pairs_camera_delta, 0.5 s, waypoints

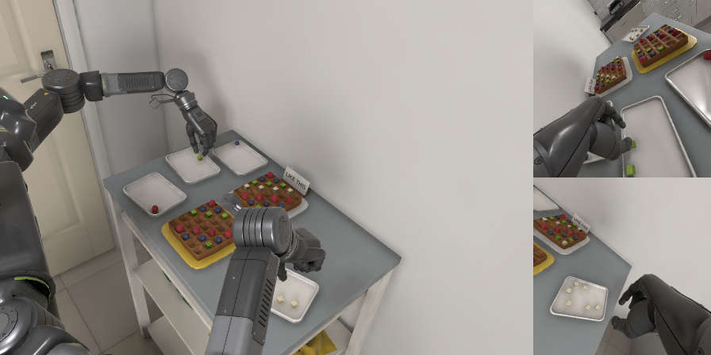R 47 180 816, -7 77 63, 74 -39 55, 12, tips 15 27 125, 15 66 126, 6 44 74, -10 40 66, -22 39 60. L -207 -84 1305, -6 77 63, -80 -42 43, 9, tips 15 -30 124, 15 -63 125, 6 -44 74, -10 -40 66, -22 -39 60. Base. Camera 827, 6 -77 -63

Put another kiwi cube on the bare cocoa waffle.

R: position x=+0 y=+0 z=+0 rotation rx=+0.1 ry=-0.1 rz=+0.1 grip=-1 thumb thumb_x=+0 thumb_y=+0 thumb_z=+0 index index_x=+0 index_y=+0 index_z=+0 middle middle_x=+0 middle_y=+0 middle_z=+0 ring ring_x=+0 ring_y=+0 ring_z=+0 little little_x=+0 little_y=+0 little_z=+0 | L: position x=-3 y=-1 z=+21 rotation rx=+0.3 ry=+3.8 rz=+3.1 grip=-1 thumb thumb_x=+0 thumb_y=+0 thumb_z=+0 index index_x=-1 index_y=-1 index_z=+0 middle middle_x=+0 middle_y=+0 middle_z=+0 ring ring_x=+0 ring_y=+0 ring_z=+0 little little_x=+0 little_y=+0 little_z=+0 | base forward=+0 left=+0 turn_left=+0.0
